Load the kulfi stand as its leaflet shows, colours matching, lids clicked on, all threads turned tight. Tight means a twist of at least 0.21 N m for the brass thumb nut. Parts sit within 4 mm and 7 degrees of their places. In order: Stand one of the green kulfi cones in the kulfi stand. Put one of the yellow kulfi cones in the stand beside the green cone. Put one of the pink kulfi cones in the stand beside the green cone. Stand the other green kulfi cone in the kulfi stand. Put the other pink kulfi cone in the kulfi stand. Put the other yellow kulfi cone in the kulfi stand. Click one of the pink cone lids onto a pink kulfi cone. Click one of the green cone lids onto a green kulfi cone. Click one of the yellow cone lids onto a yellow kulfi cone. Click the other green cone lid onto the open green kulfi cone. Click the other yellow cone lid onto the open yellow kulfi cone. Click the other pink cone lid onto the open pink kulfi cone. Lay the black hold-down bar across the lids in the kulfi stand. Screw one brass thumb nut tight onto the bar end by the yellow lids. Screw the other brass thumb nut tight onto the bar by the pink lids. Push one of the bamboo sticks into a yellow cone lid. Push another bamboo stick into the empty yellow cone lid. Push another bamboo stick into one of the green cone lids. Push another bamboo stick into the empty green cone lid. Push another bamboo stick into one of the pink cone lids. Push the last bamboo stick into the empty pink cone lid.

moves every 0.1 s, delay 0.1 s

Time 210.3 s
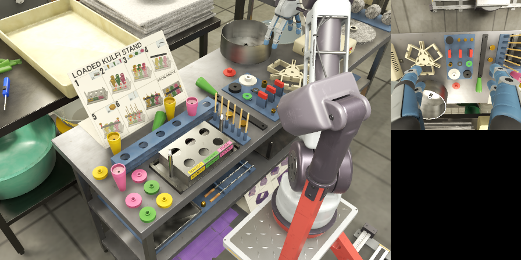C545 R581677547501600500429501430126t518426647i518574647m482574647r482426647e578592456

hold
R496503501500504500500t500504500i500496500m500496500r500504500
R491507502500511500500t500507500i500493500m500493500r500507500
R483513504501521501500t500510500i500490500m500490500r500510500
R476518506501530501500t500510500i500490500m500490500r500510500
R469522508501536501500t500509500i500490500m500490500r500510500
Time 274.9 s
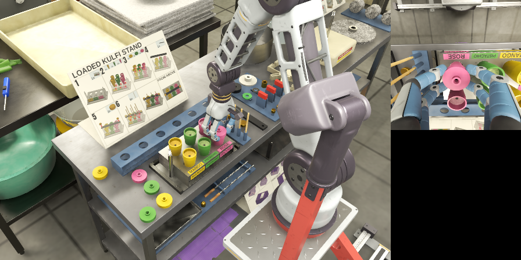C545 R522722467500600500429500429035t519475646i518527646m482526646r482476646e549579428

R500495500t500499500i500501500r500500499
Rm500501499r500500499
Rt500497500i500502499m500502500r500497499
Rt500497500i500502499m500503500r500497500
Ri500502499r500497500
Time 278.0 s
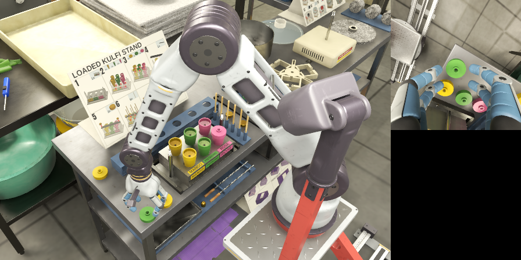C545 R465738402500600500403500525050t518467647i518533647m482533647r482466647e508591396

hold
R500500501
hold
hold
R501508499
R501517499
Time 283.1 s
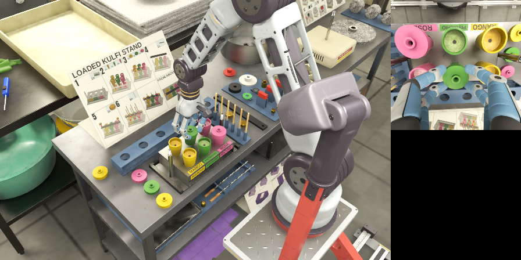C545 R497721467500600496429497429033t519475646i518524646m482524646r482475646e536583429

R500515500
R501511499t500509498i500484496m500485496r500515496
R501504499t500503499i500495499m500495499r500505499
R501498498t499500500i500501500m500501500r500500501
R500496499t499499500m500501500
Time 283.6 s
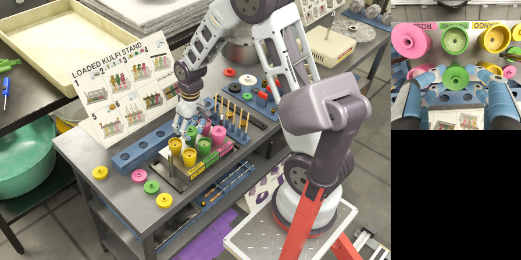C545 R497722467500600496429497429034t520475645i518525646m482525646r482475645e536584429

Ri500501500m500501500r500499500
R500498500t500499500
Rt500498500i500502500m500502500r500498499
Rm500502500
Rt500498499m500502500
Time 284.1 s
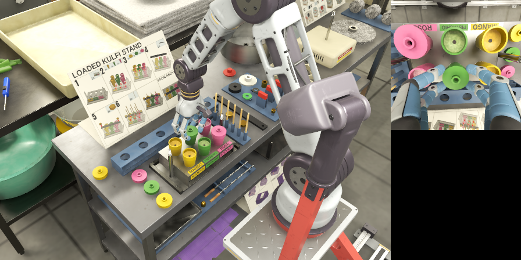C545 R497721466500600496429497429040t519472646i518528646m482527646r482472646e536583429

R500498500t500499500i500502500m500502500r500499500
R500494500r500498500
R500490500t499499501i500499500m500500501r500500501
R500487500t499503501i500495500m500496501r500503501
R500487500t500507501i500491501m500492501r500508501
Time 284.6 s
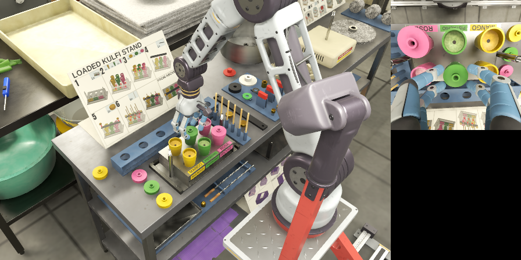C545 R497718466500600496429497429043t519470646i518529646m482529646r482471646e538582427

R500491500t500510500i500489500m500489500r500510500
Rt500511500i500489500m500488500r500511500
Rt500511500i500489500m500488500r500511500
Rt500507500i500495500m500495500r500509500
Rt500505500i500495500m500495500r500504500
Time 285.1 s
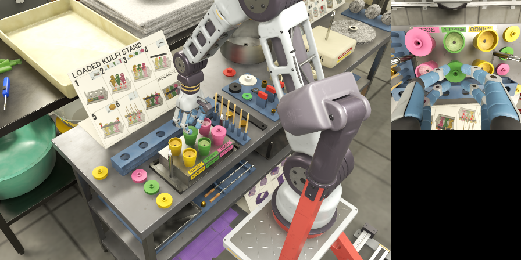C545 R497715466500600496429497429013t518485647i518515647m482514647r482485646e539581426

Rt500501499i500498499m500497499
Rt500506498i500491497m500490496r500507497
Rt500502500i500498500m500498500r500502500
Rt500504499i500494498m500494498r500506498
Rt500498502i500502502m500503502r500498502
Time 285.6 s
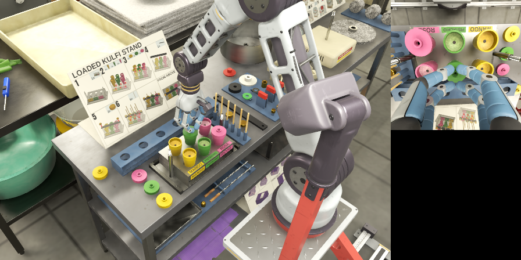C545 R497715466500600496429497429001t518491646i518508645m482508646r482491645e539581426

R500504500t500499501i500502501
R500508500
R500510500
R500509500m500501500
R500509500
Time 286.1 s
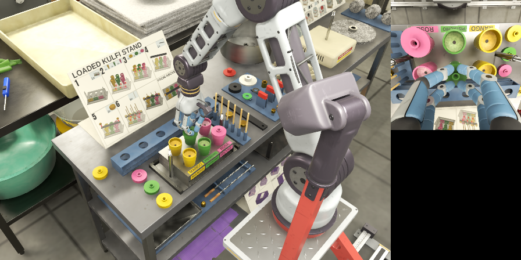C545 R497718467500600496429497429004t518490646i518510646m482510647r482491646e538582427

R501511499
R501511499499500500500t500499501
R500510499t500498501
R500505498r500497502
R500500498
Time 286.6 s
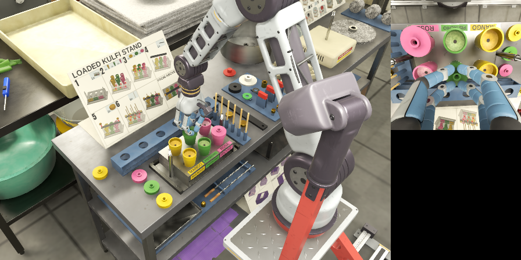C545 R497718467500600496429497429003t518491646i518510646m482511646r482491646e538582427

R500495499t500497502m500500501r500496502
R500490499t500499501
R500491500r500499500
Rt500501499r500501499
hold
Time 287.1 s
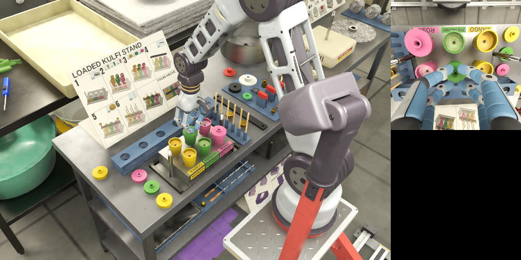C545 R497715466500600496429497429005t518489647i518510646m482511647r482488647e539581426

hold
Rt500499500i500502500m500501499r500499500
Rt500495500i500505500m500505499r500495500
Rt500492500i500509500m500509499r500492500
Rt500489500i500511500m500511500r500489500
Rt500489500i500512500m500512500r500488500
Rt500489500i500512500m500512500r500488500
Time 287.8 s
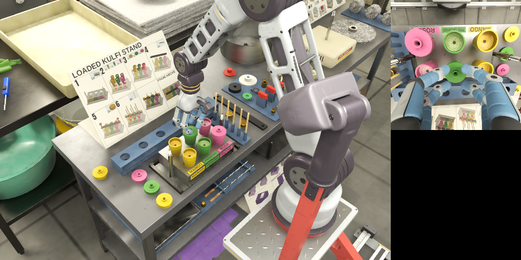C545 R497715466500600495429496429028t518478647i518521646m482521646r482479646e539581426

Rt500491500i500509500m500510500r500490500
Ri500506500r500494500
hold
hold
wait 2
R499493498t500498500i500503500m500502500r500497500
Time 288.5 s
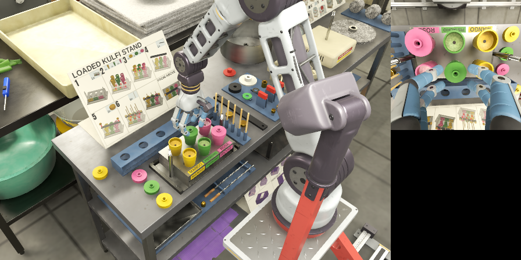C545 R497715466500600495429496429046t518469647i518531646m482531646r482469647e539581426

R498487495
R494487484
R488493472
R483495459501500500500
R480495452
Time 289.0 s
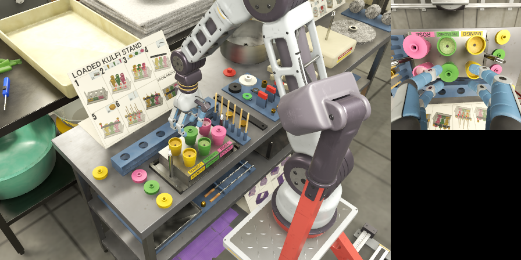C545 R494711458500600496429497429050t518467647i518533646m482533646r482467646e540578418

R479495448501500500500
R478496448
R479496448
R479498449500500500500
R480509452
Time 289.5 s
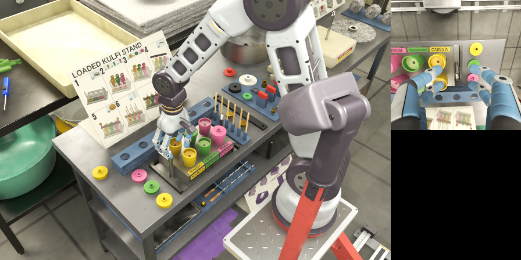C545 R483709431500600498429498429050t518467647i518533646m482533646r482467646e539575404

R482522457500500500500
R488538470500500500500
R494548482501500500500
R497552494
R499548498
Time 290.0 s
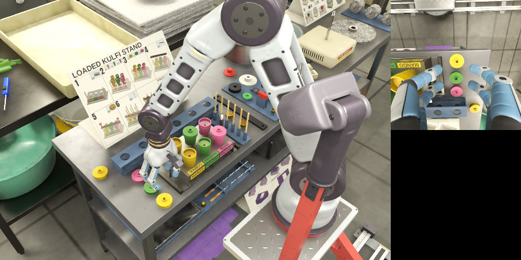C545 R477725415501600500429500429050t518467647i518533646m482533646r482467646e521583403

R500537501
R501524500
R501511500
R500504500501500500500
hold
